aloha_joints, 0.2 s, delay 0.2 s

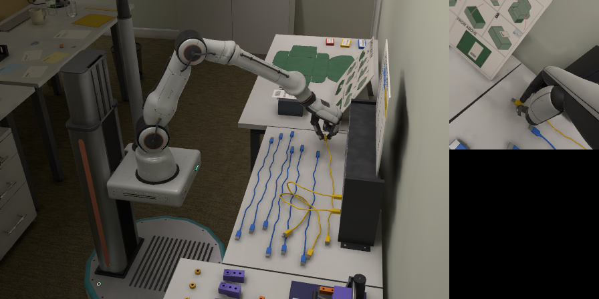R joints -24 21 100 -20 24 19, 682 278 44, 1 7 -100, 98 19 2, 0, tips 22 51 175, 23 81 176, 9 64 89, -14 61 80, -31 60 72. Torso joints 354. Base. Camera 720 -1508 1144, -21 81 -55, 97 23 -3
[-0.411, 0.368, 1.747, -0.346, 0.425, 0.326, 0.00, 0.022, 0.051, 0.175, 0.023, 0.081, 0.176, 0.009, 0.064, 0.089, -0.014, 0.061, 0.080, -0.031, 0.060, 0.072, 0.354, 0.000, 0.000, 0.000]

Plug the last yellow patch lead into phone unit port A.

[-0.475, 0.144, 1.894, -0.718, 0.620, 0.805, 0.00, 0.023, 0.064, 0.170, 0.025, 0.067, 0.172, 0.009, 0.063, 0.089, -0.015, 0.062, 0.079, -0.030, 0.059, 0.072, 0.354, 0.000, 0.000, 0.000]
